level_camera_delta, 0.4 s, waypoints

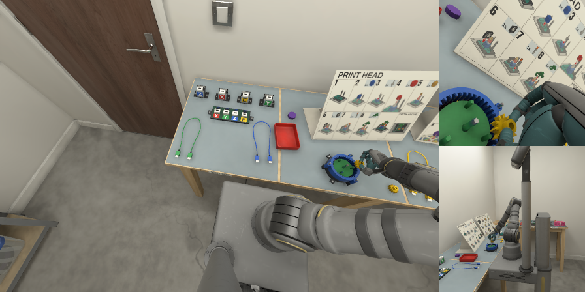R 544 603 238, 2 100 4, 36 -4 93, 4, tips 15 27 90, 15 49 91, 5 38 53. Base. Camera 686, 0 89 47, 100 0 0

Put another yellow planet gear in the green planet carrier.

R499521500499501499496t501506498i501494498m500500500 B500500500
